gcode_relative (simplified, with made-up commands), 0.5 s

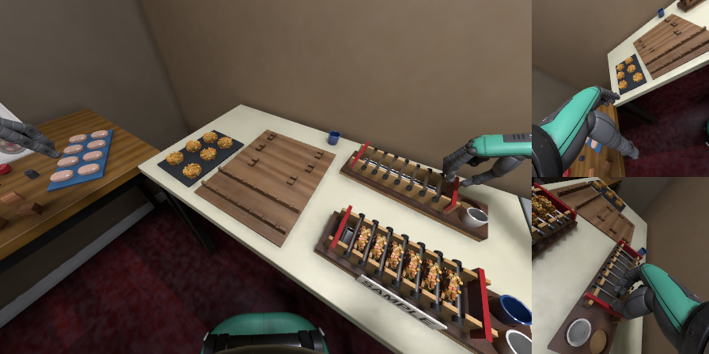R 410 -484 105, 2 1 -100, 65 76 2, 14, tips 15 32 124, 23 61 125, 7 61 125, -10 40 66, -21 39 59. L 343 388 224, 0 0 -100, -90 43 0, 96, tips 15 12 123, 21 -106 124, 4 -106 125, -13 -107 122, -28 -104 102. Base. Camera 140 -10 424, 67 -2 -74, -3 -100 0

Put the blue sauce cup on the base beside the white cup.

T1 G91 G1 X0.0 Y0.0 Z0.0 A0.0 B0.0 C0.0 S13.5
T2 G91 G1 X0.1 Y0.3 Z-0.2
M100 (base) 49.8 109.2 -0.2
